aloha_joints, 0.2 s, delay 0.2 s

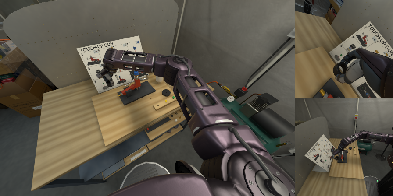R joints 89 16 -89 76 68 -60 36, 611 50 996, 1 -1 -100, 87 50 0, 35, tips 13 15 104, 20 62 105, 6 63 106, -9 35 47, -18 35 43. Torso joints 664. Base. Camera 125 -25 1380, 61 -20 -77, -31 -95 0
[1.559, 0.275, -1.553, 1.322, 1.183, -1.039, 0.623, 0.43, 0.013, 0.015, 0.104, 0.020, 0.062, 0.105, 0.006, 0.063, 0.106, -0.009, 0.035, 0.047, -0.018, 0.035, 0.043, 0.664, 0.000, 0.000, 0.000]

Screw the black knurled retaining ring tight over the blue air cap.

[1.624, 0.495, -1.414, 1.368, 1.502, -1.107, 0.090, 0.25, 0.014, 0.028, 0.102, 0.019, 0.057, 0.104, 0.005, 0.056, 0.104, -0.009, 0.035, 0.047, -0.018, 0.035, 0.042, 0.664, 0.000, 0.000, 0.000]
